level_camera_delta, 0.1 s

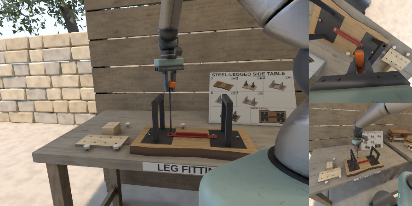R 57 120 783, 0 100 0, -91 0 -40, 19. Camera 355, -1 22 98, 100 4 0

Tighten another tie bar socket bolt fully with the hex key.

R498499499500450500481
